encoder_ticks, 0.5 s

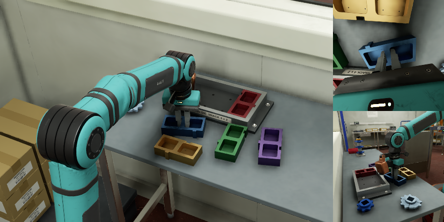R joints -15 6 107 0 67 -13, 675 167 827, 0 0 -100, -48 88 0, 14. Camera -315 -725 1990, 55 54 -64, 64 -76 -8
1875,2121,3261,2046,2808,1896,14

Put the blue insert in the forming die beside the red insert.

1888,2125,3176,2046,2888,1766,1
